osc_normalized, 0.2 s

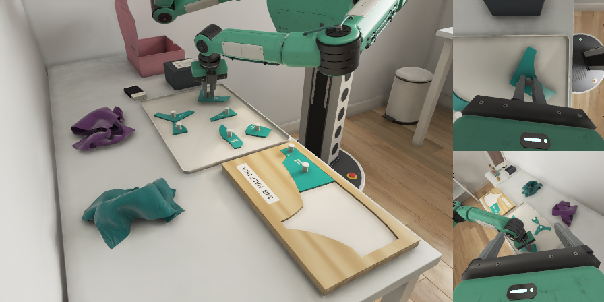R 502 -208 381, 60 49 -64, 59 -81 -7, 110. L 490 -145 35, -18 -30 -94, -83 55 -2, 15. Base. Camera 1219 616 501, -60 -57 -56, -67 74 -3

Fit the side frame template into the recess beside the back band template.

[0.000, 0.000, 0.000, 0.000, 0.000, 0.000, -1.00, 0.002, 0.000, 0.114, 0.005, 0.029, 0.001, 0.78, 0.000, 0.000, 0.000]
